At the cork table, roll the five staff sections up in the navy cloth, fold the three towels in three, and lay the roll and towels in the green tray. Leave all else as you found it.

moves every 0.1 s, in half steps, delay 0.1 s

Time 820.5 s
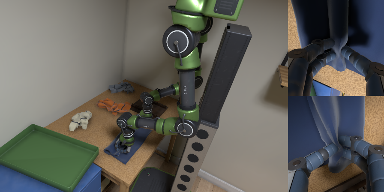C531 R515722516462590522423456546000t500495641i512511645m488512644e599636539 L488724456468593519580537453008t500517646i512490648m488494648e563633418

hold
hold
Lt500482491
hold
R500500500
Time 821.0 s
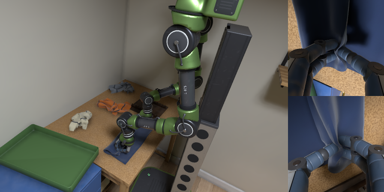C531 R515722516462590522423456546000t500495641i512511645m488512644e599636539 L488724456468593519580538453000t500511644i512494646m488495647e563633418

R499498501 L501500501
R497492503 L499496501
R494484506 L496488504500500500500
R492476506 L493482504501500501500
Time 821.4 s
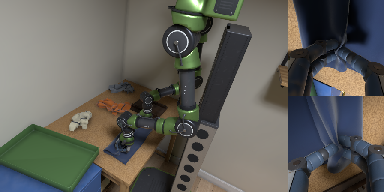C531 R515721516462590522422456546000t500495641i512511645m488512644e599636539 L488723456468593519580537453000t500511644i512495645m488495647e563633418

R487472507m500489496 L490474507
R486470509 L487470507
R486470509i500489495 L484468510501500504500
R486470509 L483468511
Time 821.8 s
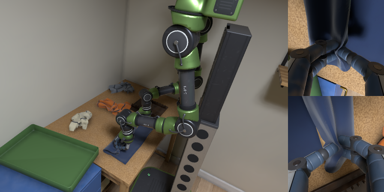C531 R513717517462590522422456546000t500495641i512511645m488512644e599636539 L486719457467592520580538453000t500511644i512495645m488495647e563633418

R483472509 L482468513
R482474510500502497500 L480470514
R482478510 L477472514501500501500
R480480511 L476476516
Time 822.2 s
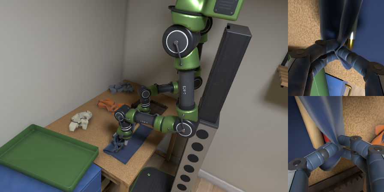C531 R510712519463590522422457546000t500495641i512511645m488512644e598636538 L483714460466592520579540453000t500511644i512495645m488496647e562633418

R480482511499500499500 L476476516
R477482511 L475478517
R477484511 L475480517
R476484513499500499500 L473482519
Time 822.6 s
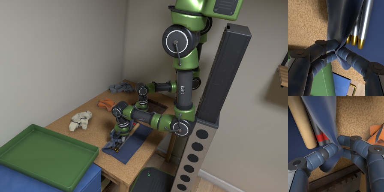C531 R506709521464591521422458546000t500495641i512511645m488512644e596636536 L479710462465592521579540454000t500511644i512495645m488496647e559634420

R479488513 L475486517
R482490513 L479490513
R486494509 L484492510
R490496504 L492494506
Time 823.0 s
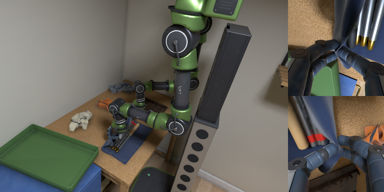C531 R502707523465591521422459547000t500495641i512511645m488512644e593637535 L474708465465592521579540454000t500511644i512495645m488496647e555636422

hold
hold
R503498500
hold
hold
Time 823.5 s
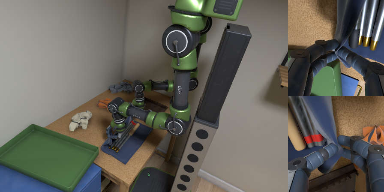C531 R501707524465591521422459547000t500495641i512511645m488512644e591637535 L473707466465592521579540454000t500511644i512495645m488496647e554636422

hold
hold
hold
hold
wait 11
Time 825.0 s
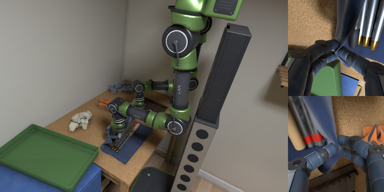C531 R501707524465591521422459547000t500495641i512511645m488512644e592637535 L473707466465592521579540454000t500511644i512495645m488496647e554636422

hold
hold
hold
hold
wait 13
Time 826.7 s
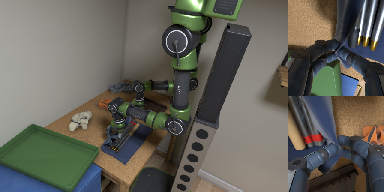C531 R501707524465591521422459547000t500495641i512511645m488512644e592637535 L473707466465592521579540454000t500511644i512495645m488496647e554636422

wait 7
R499498501 L497500503
R493500504 L492500506
R484500510499500499500 L483500511
R476502516 L473500516
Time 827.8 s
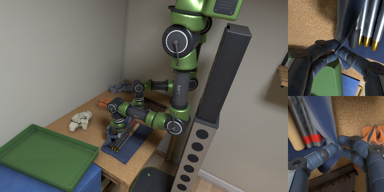C531 R501707524465591521422459547000t500495641i512511645m488512644e591637534 L472707466465591521579540454000t500511644i512495645m488496647e553636423

R468502519500500497500 L466500520499502499500
R463506523 L459500524
R462508521500500497500 L458502526499500499500
R463510523 L458504526499500499500
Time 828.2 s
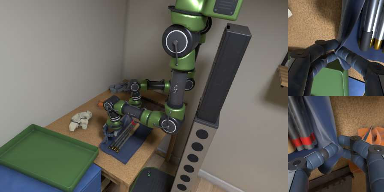C531 R495708527466592520421460547000t500495641i512511645m488512644e586637533 L466708470466592520579540453000t500511644i512495645m488496647e547637426

R463512523497500497500 L458508526499500496500
R465516524497500494500 L461514526497500494500
R465520521496500493500 L462522524496500493500
R465524521496500493500 L463526523496500493500
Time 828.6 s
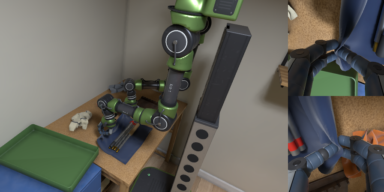C531 R489710531468593519420463547000t500495641i512511645m488512644e578638533 L459710474468593519580537452000t500511644i512495645m488496647e538638431

R468528519496500493500 L465530521496500493500
R472530517496500493500 L466532520496500493500
R476532516494500492500 L470534519494500492500
R477532514494500492500 L473536516494500492500
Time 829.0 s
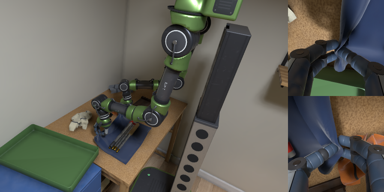C531 R483716534473595516418468548000t500495641i512511645m488511644e569637533 L452715478473595516581532452000t500511644i512495645m488496647e528637436

R482532513494500492500t500513494 L477536514494500492500
R484530510496500493500 L483534511494500492500
R490524507497500494500 L489526509496500493500
R494514506499500496500m500489496 L493518504
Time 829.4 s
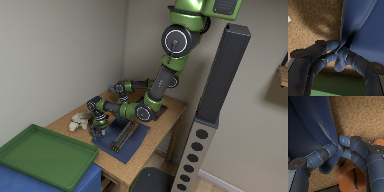C531 R480722536478597513417474549000t500495642i512511645m488512644e560635534 L448722480478597513583526451000t500511644i512495645m488496647e519635442

R499508501 L497508503
hold
Ri500488495
L501498501500500500500
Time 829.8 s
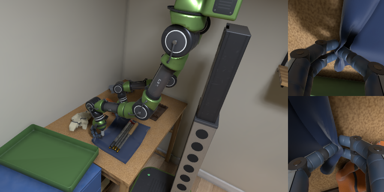C531 R479723537479597513416476549000t500495642i512511645m488512645e557635534 L448724481479597512583525450000t500511644i512495645m488496647e515634443

R501498501
hold
Rt500510495i500491497m500491497 Lt500485493i500510495m500513493
Rt500496500i500502500m500502500 Lt500499498i500496499m500497498
Rt500479503i500515501m500514501 Lt500515501i500480501m500481500
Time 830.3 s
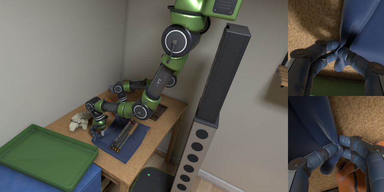C531 R479723537479597513416476549000t500495642i512511645m488512645e557635534 L448724481479597512583524450000t500511644i512495645m488496647e515634443

Rt500474504i500520502m500519502 Lt500521502i500475502m500479500
Rt500476502i500517501 L501500499t500520502i500478501m500476500
Rt500489501 Lt500510501i500489500m500486500
Rt500497500i500503500m500503500 Lt500503500i500496500m500493500
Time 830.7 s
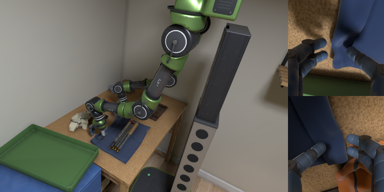C531 R479723537479597513416475549039t500471646i512527647m488528647e557635534 L448724481479597512583524450037t500529645i512473647m488476646e515634443

hold
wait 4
L503496500
R501496499 L503494500
R501490499 L503490500
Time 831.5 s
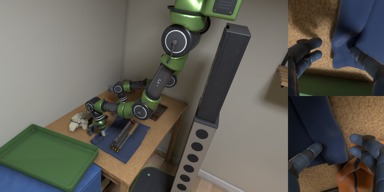C531 R479723537479597513416475549045t500468646i512531647m488530647e557635534 L448724481479597512583524450046t500532646i512469647m488469646e515634443

R503484497 L503484500
R503478497 L506478500501500501500
R504474496500500503500 L506474500
R506472494501500504500 L508474500503500503500
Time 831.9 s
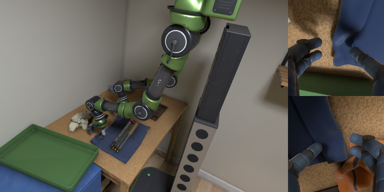C531 R479720537479597513416475549045t500468646i512531647m488530647e559635534 L448721481479597513583525451046t500532646i512469647m488469646e517635442

R507474493 L510474499
R511478489503500503500 L516476499501500504500
R514480486503500503500 L518478496501500504500
R515482484501500504500 L523482494
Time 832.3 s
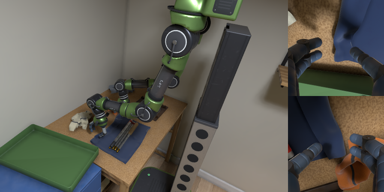C531 R480717535477596514417473549045t500468646i512531647m488530647e561636533 L449717481477596514583527451046t500532646i512469647m488469646e520635441

R518486484501500504500 L524484493503500503500
R517488486 L521488493
R514494489 L517490494
R510496493
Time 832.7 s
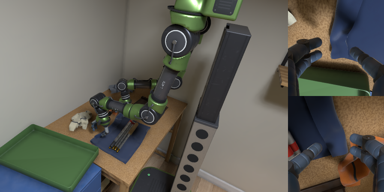C531 R482714533475596515418471549045t500468646i512531647m488530647e566636533 L453714480476596515582529451046t500532646i512469647m488469646e525636438

hold
hold
hold
R501500499t500505500i500495500m500495500 L504500501t500495500i500505500m500505500
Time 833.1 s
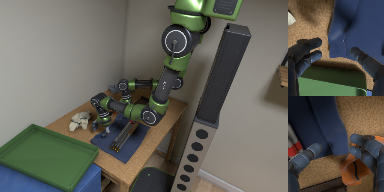C531 R483714532475596515418471549045t500468646i512531647m488530647e567637533 L454714480476596515582529451046t500532646i512469647m488469646e526637438

R500502497499500499500 L506502503499500499500
R499508496497500494500t500502500i500499500m500499500 L509508508497500497500t500495500i500505500m500505500
R496512496496500493500t500506498i500496499m500495499 L509512514496500493500m500502500
R496518496494500489500t500501500i500499500m500499500 L509518517493500490500t500491497i500507498m500507498
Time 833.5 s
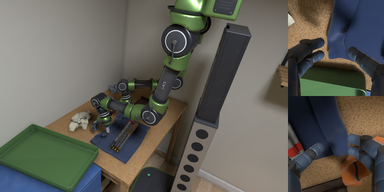C531 R483714532476596514417472549037t500472646i512527647m488527647e566637533 L454714480476596514583528451036t500527646i512474647m488474646e526637438

R496524496493500487500t500506499i500495499m500495499 L509522517493500487500t500496499i500503499m500502499
R494526497493500487500t500511497i500491498m500491498 L509528514493500487500t500501500i500499500m500500501
R496528499493500487500t500499500i500500501m500501500 L507528510493500487500
R497530500491500489500i500503501 L503530506493500487500t500503501i500498501
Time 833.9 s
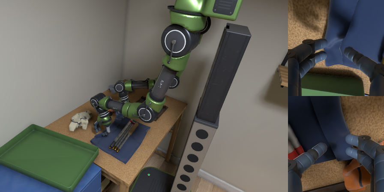C531 R482718531483598511416480550026t500479644i512522645m488522646e560635533 L456718483483598510584520450028t500523644i512477646m488477646e521635442

R500532500491500489500t500493502 L501532501493500487500
R500532500493500487500m500502501 L499532501493500490500
R499530501494500489500 L500530500494500492500
R499522501 L500522500496500493500
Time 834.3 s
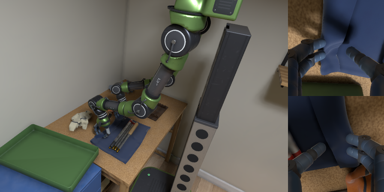C531 R482724531490599506414488550033t500474645i512525646m488525646e552633534 L456724484490599506585512449033t500526645i512475647m488476647e514633446

R501514501496500496500 L500514500
R503506500
R503502500499500499500
hold
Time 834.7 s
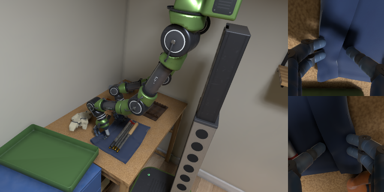C531 R481727531494600503414493551034t500474645i512525646m488525647e547632534 L456727484493600504586508449033t500526645i512475647m488476647e510632449

L503500500
hold
hold
R500498500501500501500t500504500i500495500m500494500 L500500500t500496500i500505500m500506500
R499498501503500503500 L499500501501500501500
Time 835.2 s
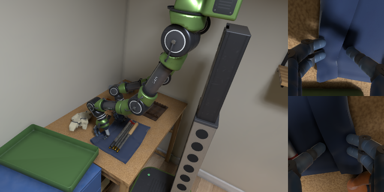C531 R481727531494600504414493551034t500474645i512525646m488525647e547631534 L456727484493600504586508449033t500526645i512475647m488476647e510632449

R497500503503500506500t500505500i500495500m500494500 L497498503501500504500t500495500i500505500m500506499
R496500504503500506500t500505500i500495500m500494500 L496498504503500506500t500495500i500505500m500506499
R496500504503500506500i500495500m500494500 L496498504503500506500t500495500i500505500m500506500
R494498503503500506500t500505500i500495500m500494499 L494500503t500495500i500505500
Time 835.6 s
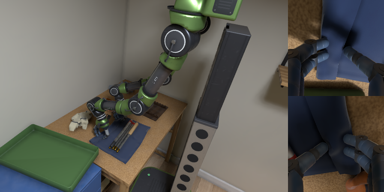C531 R481727532492600505414490551023t500479645i512520647m488519647e548632534 L455727484491599505586510449022t500520645i512481647m488482647e510632448

R494498503503500506500t500505500i500495500m500494499 L494500503503500506500t500495500i500505500m500505500
R496498504503500506500t500505500i500495500m500494500 L494498503t500495500i500505500m500506500
R496498504503500506500t500505500i500495500m500495500 L496498504503500506500t500495500i500505500m500506500
R496500504503500506500t500505500i500495500m500495500 L496498504t500495500i500505500m500506500
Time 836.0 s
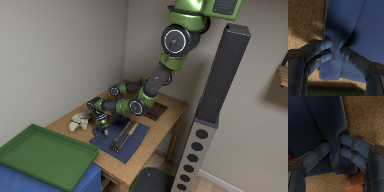C531 R479727532489599507415487550011t500484645i512514647m488512647e549632534 L454728485488599507585513449010t500515645i512487647m488488647e511632448

R494500503503500506500t500505500i500495500m500494500 L496500504504500504500t500495500i500505500m500506500
Rt500505500i500495500m500495500 L496500501504500504500t500495500i500505500m500506500
R499498501503500503500t500506500i500494500m500494500 Lt500495500i500505500m500506499
R499498501t500502499i500494499m500494499 L500498500t500494500i500506500m500507499
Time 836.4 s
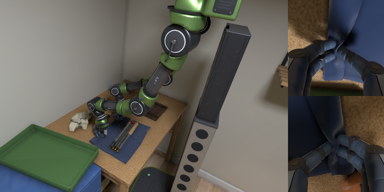C531 R478727533486599508415484550003t500488646i512509647m488507647e549632534 L453727486486599509585516450001t500510646i512492647m488493648e511632448

Ri500493499m500493499 Lt500498499i500506499
Ri500493499 L500500500t500496498i500503498m500504498
Rt500507497i500496498m500495497 Lt500486494i500510496m500511495
Rt500517493i500490495m500489494 Lt500477489i500516492m500517491
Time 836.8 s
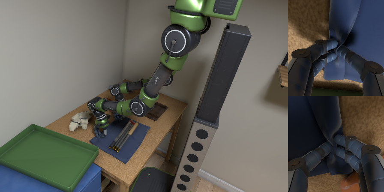C531 R478727533485598509415483550002t500486647i512506648m488504648e549632534 L452727486485599509585517450000t500511647i512494648m488495648e512632447

Rt500525488i500484491m500483491 Lt500472484i500521489m500521488
Rt500527486i500482490m500480490 Lt500473485
Lm500521489
Li500520490
R500496500 L500496500
R500492500 L499492501
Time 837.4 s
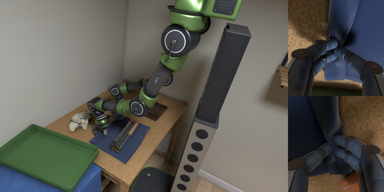C531 R478727533485598509415483550000t500489646i512505647m488504647e550632534 L452727486485599509585517450000t500509646i512494647m488496647e512632447

R499484501 L497484503
R497478503 L496478504
R496470504 L497470503
R497466503501500501500 L497466503500500503500
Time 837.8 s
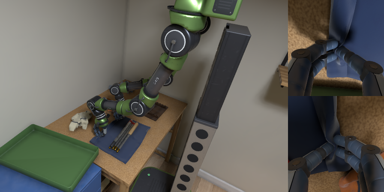C531 R477725533485598509415483550000t500489646i512505647m488504647e550633534 L452725486486599509585517450000t500509646i512494647m488496647e512633447

R501464501503500506500 L501464499503500506500
R504464499506500511500 L504464499506500511500
R506466497507500513500 L507464496507500513500
R506468497507500513500 L508468497507500513500
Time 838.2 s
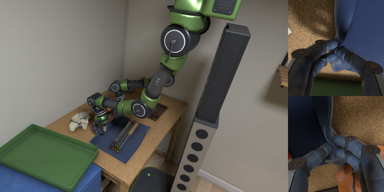C531 R477719534483598510416480550000t500489646i512505647m488504647e554634534 L451720486483598511584520450000t500509646i512494647m488496647e515634445

R504476496506500508500 L507476496
R504484499503500506500 L504484499503500506500
hold
hold
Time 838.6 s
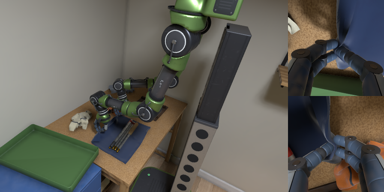C531 R477715533477596514417473549000t500489646i512505647m488504647e560635533 L452715486477596514583527451000t500509646i512494647m488496647e521636442

L503498500
hold
hold
hold
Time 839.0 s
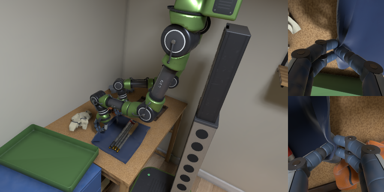C531 R477715534476596514417473549000t500489646i512505647m488504647e560635533 L452715486477596514583527451000t500509646i512494647m488496647e521636441

R501498499
hold
R501498499
hold
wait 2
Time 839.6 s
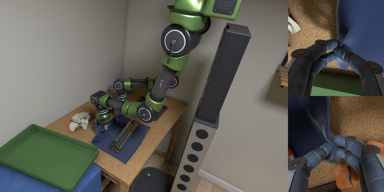C531 R477715533476596514417473549000t500489646i512505647m488504647e560635533 L452715486477596514583527451000t500509646i512494647m488496647e521636441

hold
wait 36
R503494500501500501500 L501494499501500501500
R504486499503500503500 L504488496501500504500
R508476497503500506500 L507478493503500506500
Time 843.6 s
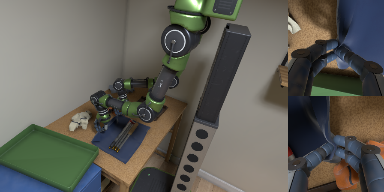C531 R477714533476596514417473549000t500489646i512505647m488504647e560635533 L452715486476596514583527451000t500509646i512494647m488496647e521636441

R513466496506500508500 L513468490506500508500
R518460493506500511500 L515458487507500510500
R523456491507500513500 L521454484507500513500
R527454490507500513500 L524452484507500513500
